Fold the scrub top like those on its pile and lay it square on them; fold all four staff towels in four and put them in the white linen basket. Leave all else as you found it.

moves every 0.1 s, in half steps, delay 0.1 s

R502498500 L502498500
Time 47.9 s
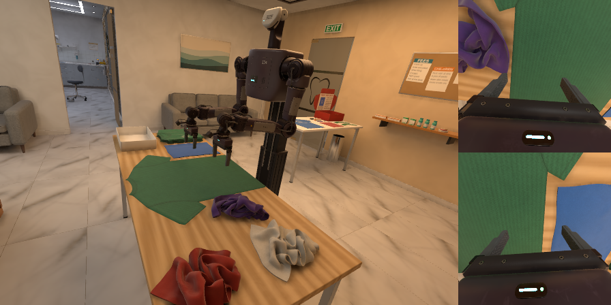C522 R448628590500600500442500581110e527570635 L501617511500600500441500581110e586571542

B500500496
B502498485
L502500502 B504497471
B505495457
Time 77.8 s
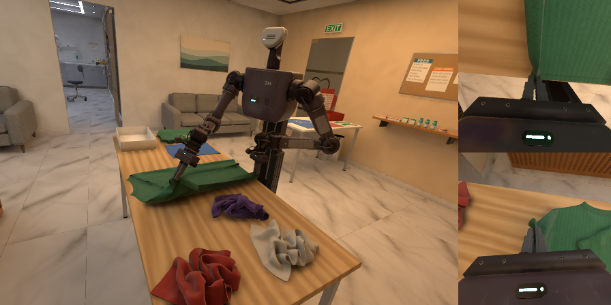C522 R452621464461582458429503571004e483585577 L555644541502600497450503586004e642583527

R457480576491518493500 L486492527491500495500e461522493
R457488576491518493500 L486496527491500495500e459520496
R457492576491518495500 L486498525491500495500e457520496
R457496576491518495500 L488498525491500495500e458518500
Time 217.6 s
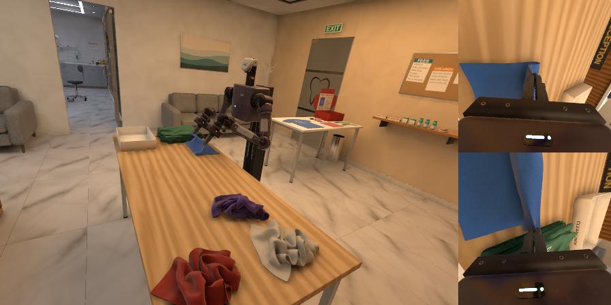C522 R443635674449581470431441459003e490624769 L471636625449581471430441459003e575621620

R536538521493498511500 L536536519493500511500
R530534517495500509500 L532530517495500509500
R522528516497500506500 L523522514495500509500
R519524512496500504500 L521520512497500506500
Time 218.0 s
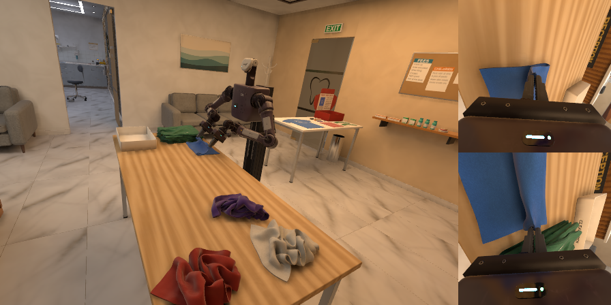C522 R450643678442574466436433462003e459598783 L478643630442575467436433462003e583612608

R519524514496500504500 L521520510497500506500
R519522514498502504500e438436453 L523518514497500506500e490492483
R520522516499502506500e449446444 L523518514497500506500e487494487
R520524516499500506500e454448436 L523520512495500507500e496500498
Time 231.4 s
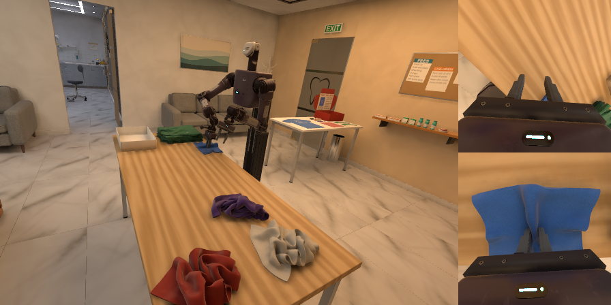C522 R472655658485598491449500586015e452571730 L497619595470594483405473519040e572601666

hold
R500504502500500500492
R500504502500500500492
R500504504500500500495
R500504504500500500495
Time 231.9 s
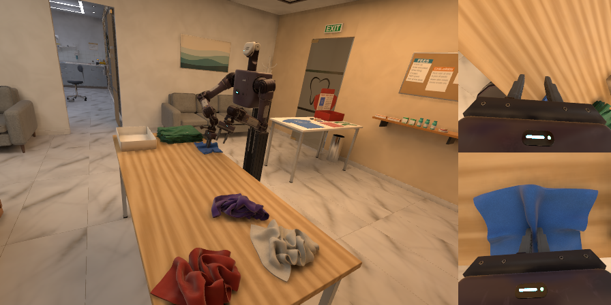C522 R472655658485598491450500586009e452571730 L497619596470594483405473519040e572601666

hold
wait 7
R500472502
R498438502e483470487
R496422498e472446478
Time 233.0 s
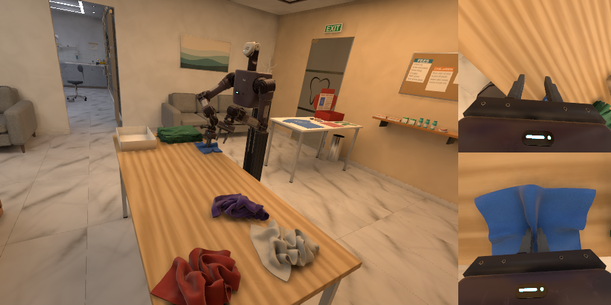C522 R472652658485598491450500586009e451570730 L497619595470594483405473519040e572601666

R494424499e470434475
R485428493e472430474
R473430486e476432478
R458432476e478424480
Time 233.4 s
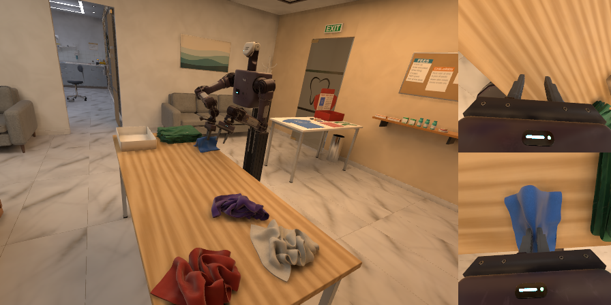C522 R470636657485598491450500586009e445557726 L497619595470594483405473519040e572601666

R449436470e482414478
R445446469e488416479
R445458469e494424480
R445470469e500446482
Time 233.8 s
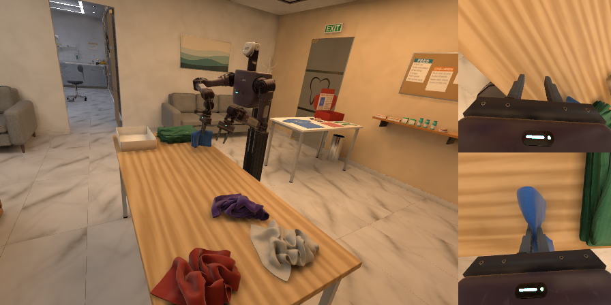C522 R457622649485598491450500586009e441535720 L497619595470594483405473519040e572601666

R447478471e503468486
R449482472
R449486472
R449488470
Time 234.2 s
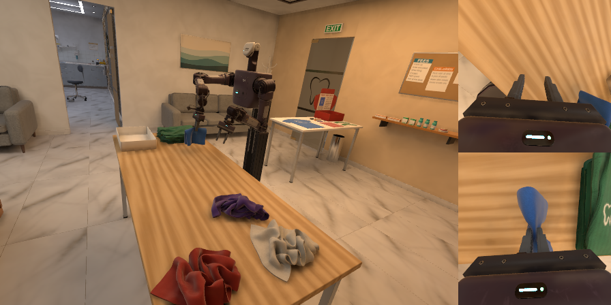C522 R447618643485599491450500586009e441531718 L497619595470594483405473519040e572601666

R453492472
R471496485
R492498497
hold
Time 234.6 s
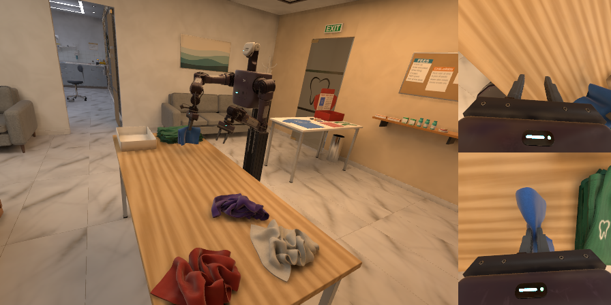C522 R437616637485599491450500586009e443530715 L497619595470594483405473519040e572601666

hold
hold
hold
hold
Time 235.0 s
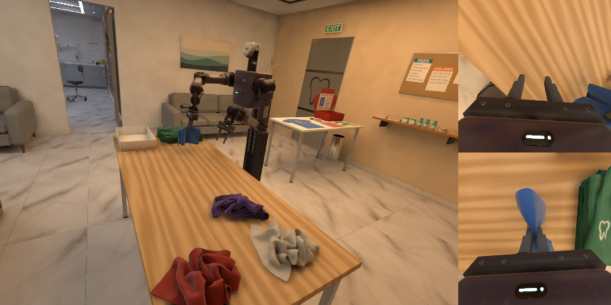C522 R437616637485598491450500586009e443530715 L497619595470594483405473519040e572601666

hold
hold
hold
hold
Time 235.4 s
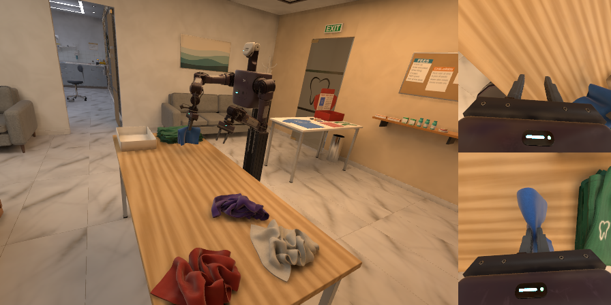C522 R437616637485598491450500586009e443530715 L497619595470594483405473519040e572601666

hold
hold
hold
hold
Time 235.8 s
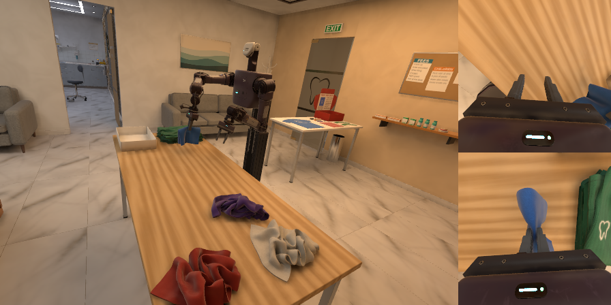C522 R437616637485598491450500586009e443530715 L497619595470594483405473519040e572601666

hold
hold
hold
hold
hold
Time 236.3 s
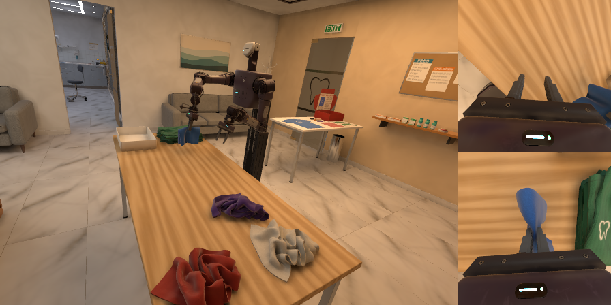C522 R437616637485598491450500586009e443530715 L497619595470594483405473519040e572601666

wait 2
B504500500
B511500500
B520500500
B528499500
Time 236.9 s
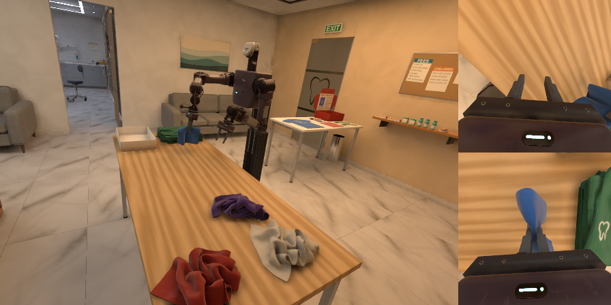C522 R436616636485598491450500586009e439530712 L495619594470594483405473519040e568601663

B535499499
B541499499
B545499499
B547499500
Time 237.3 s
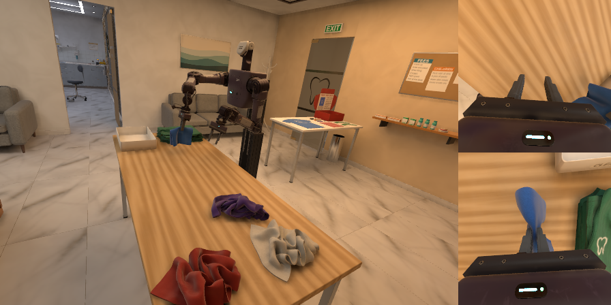C522 R421616628485598491450500587009e424530704 L480619586470594483405473519040e553601654

B547499500
B547499500
B545499499
B541499499
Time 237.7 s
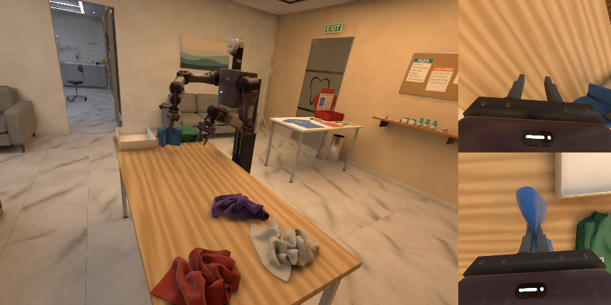C522 R405616618485598491450500587009e411530696 L464619576470594483405473519040e540601646

B535499499
B528500500
B521500500
B513500500
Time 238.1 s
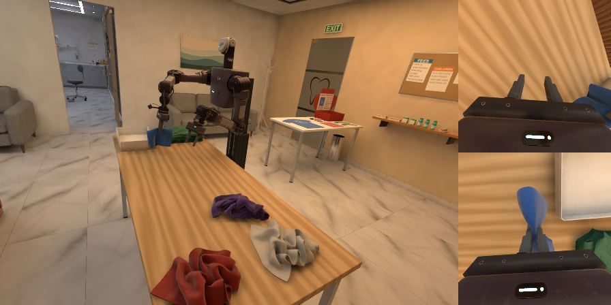C522 R390617610485599491450500587009e395530687 L449619568470594483405474519040e524601637

hold
L502498504
hold
hold
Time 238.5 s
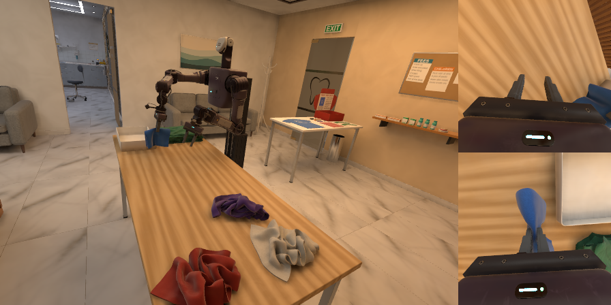C522 R388616609485598491450500587009e394530686 L448619567470594483405473519040e523601637

hold
hold
hold
hold
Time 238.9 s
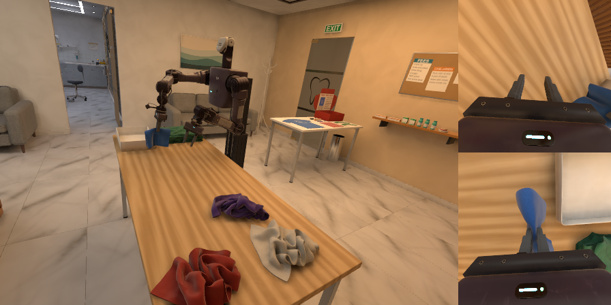C522 R388616609485598491450500587009e395530686 L448619567470594483405473519040e523601636

hold
hold
hold
hold
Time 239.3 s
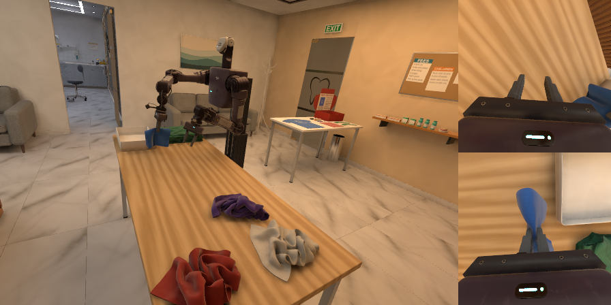C522 R389616609485598491450500587009e394530686 L448619567470594483405473519040e523601637

hold
hold
hold
R496494502
R470474501498500498500
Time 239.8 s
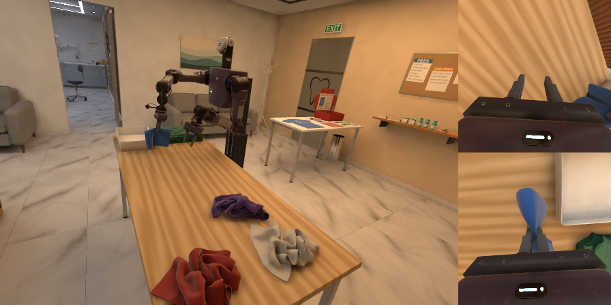C522 R388616609485598491450500587009e394530686 L448619567470594483405473519040e523601637

R442452499496500496500
R430452504494498497500
R433466512494498497500
R436482524490500495500
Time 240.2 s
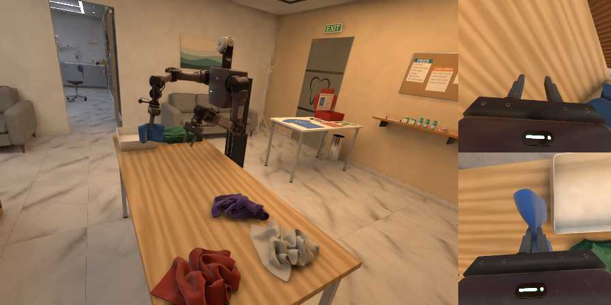C522 R376608609487598488449504586009e393527689 L448619567470594483405473519040e523601637

R437492534485500493500
R436500546485500493500
R434502552485500491500e483504560
R439504554483500491500
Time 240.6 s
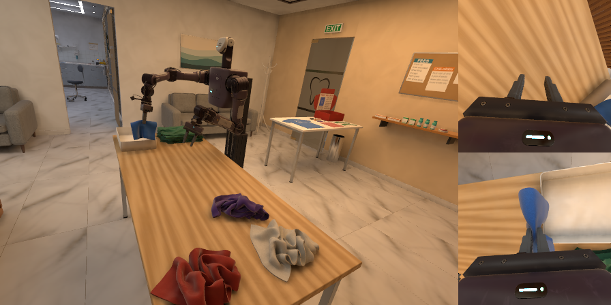C522 R360607618493597477450517585009e388527703 L448619567470594483405473519040e523601637

R442504553483500491500
R454508550485500491500
R462510544483500491500
R473522539481500490500
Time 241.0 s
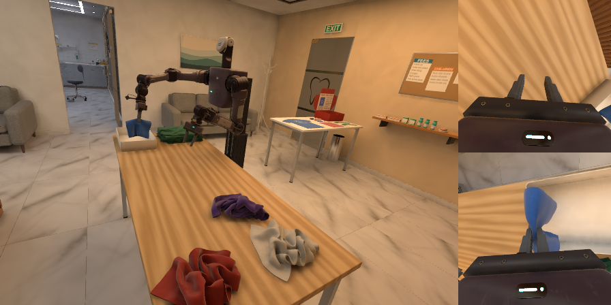C522 R349609629500594466451530582008e386530716 L448619567470594483405473519040e523601637

R483534534481500488500
R488552525481500488500
R492560519481500490500
R497540512487500493500
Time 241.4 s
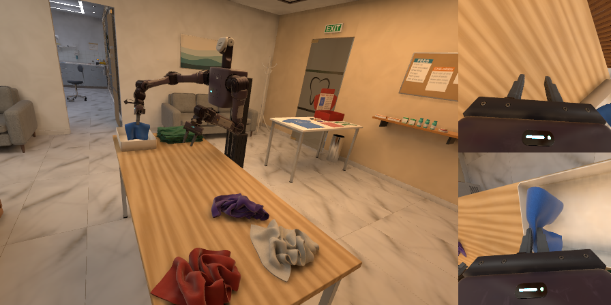C522 R345620635508588453455545577008e387538723 L448619567470594483405473519040e523601637

hold
hold
hold
hold
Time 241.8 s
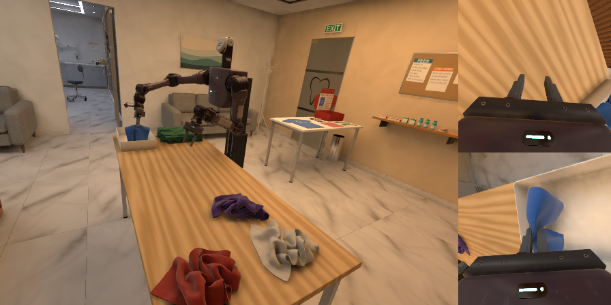C522 R345622636508587452455547576008e387539723 L448619567470594483405473519040e523601637

hold
R504498498
R504496498
hold
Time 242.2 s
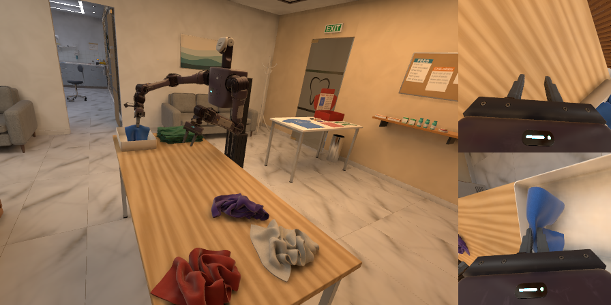C522 R345622635508587452455547576008e387539723 L448619567470594483405473519040e523601637

R504496500
hold
hold
hold
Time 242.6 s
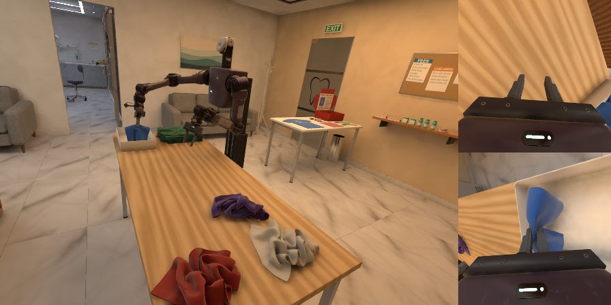C522 R345621635508587452455547576008e387539723 L448619567470594483405473519040e523601637

hold
hold
hold
hold
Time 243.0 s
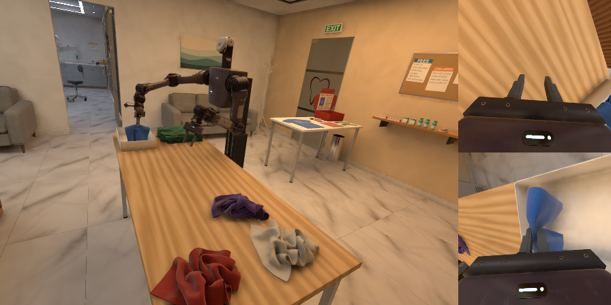C522 R345621635508587452455547576008e387539723 L448619567470594483405473519040e523601637

hold
hold
hold
hold
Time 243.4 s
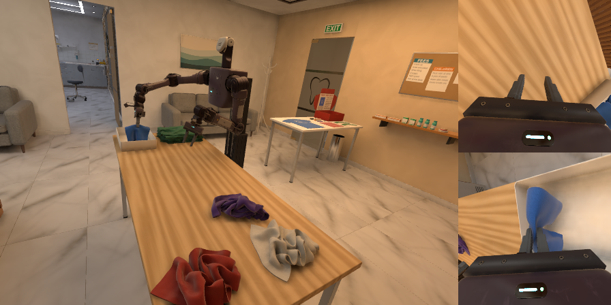C522 R345621635508587452455547576008e387539723 L448619567470594483405473519040e523601637

hold
hold
hold
hold
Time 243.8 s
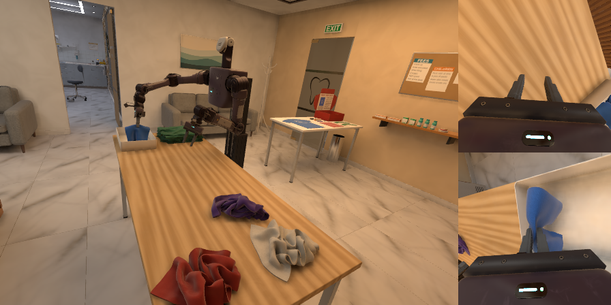C522 R345621635508587452455547576008e387539723 L448619567470594483405473519040e523601637

hold
hold
hold
hold
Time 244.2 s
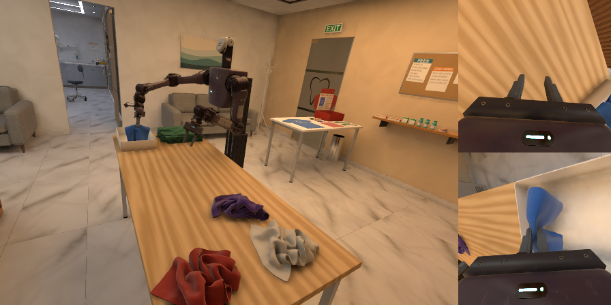C522 R345621635508587452455547576008e387539723 L448619567470594483405473519040e523601637

hold
hold
hold
hold
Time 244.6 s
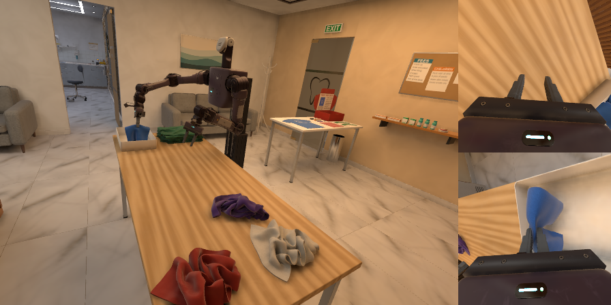C522 R345621635508587452455547576008e387539723 L448619567470594483405473519040e523601637

hold
hold
hold
hold
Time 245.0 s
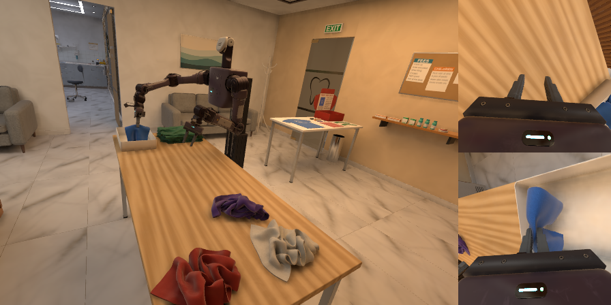C522 R345621635508587452455547576008e387539723 L448619567470594483405473519040e523601637

hold
hold
R497514508494500497500
R489530517487500493500
R486534523485500493500
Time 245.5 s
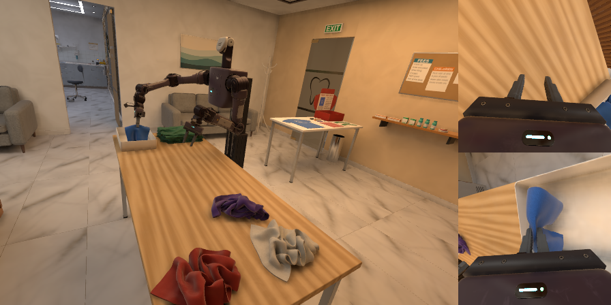C522 R344624636510586450456549575008e388541724 L448619567470594483405473519040e523601637

R484528526487502493500
R485522529490502495500
R485518533494500497500
R481514538494500497500
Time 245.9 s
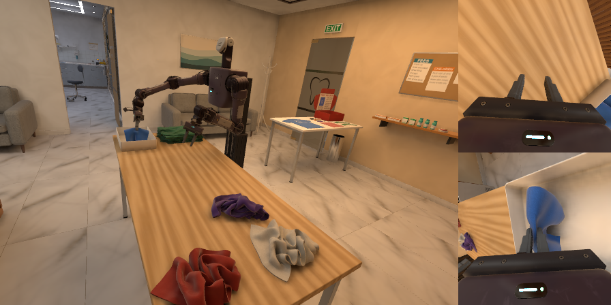C522 R340630641513581443459557571008e388545725 L448619567470594483405473519040e523601637

R479512540494500497500
R480514542494500497500e499504488
R479516540
R479514540500500500500
